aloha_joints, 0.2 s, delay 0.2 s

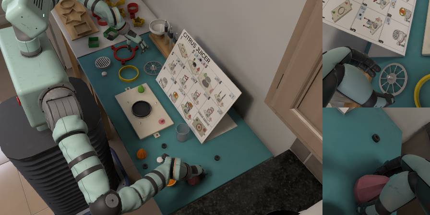R joints -6 76 -18 104 50 -43 57, 389 -480 813, 0 0 -100, 99 -17 0, 47, tips 13 9 105, 18 68 106, 3 69 105. L joints 66 69 -75 118 71 -50 48, 461 162 932, 0 0 -100, -77 64 0, 43, tips 12 -12 105, 17 -67 105, 3 -67 105. Torso joints 282. Base. Camera 33 -878 1999, 28 52 -81, 88 -48 -1
[1.156, 1.209, -1.304, 2.057, 1.235, -0.873, 0.843, 0.53, 0.012, -0.012, 0.105, 0.017, -0.067, 0.105, 0.003, -0.067, 0.105, -0.105, 1.318, -0.310, 1.823, 0.881, -0.745, 0.996, 0.58, 0.013, 0.009, 0.105, 0.018, 0.068, 0.106, 0.003, 0.069, 0.105, 0.282, 0.000, 0.000, 0.000]

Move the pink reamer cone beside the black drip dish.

[1.156, 1.210, -1.304, 2.058, 1.235, -0.872, 0.842, 0.53, 0.013, -0.011, 0.105, 0.017, -0.068, 0.106, 0.003, -0.067, 0.105, -0.126, 1.375, -0.276, 1.875, 0.919, -0.770, 1.029, 0.37, 0.015, 0.039, 0.098, 0.017, 0.049, 0.102, 0.004, 0.056, 0.102, 0.282, 0.000, 0.000, 0.000]
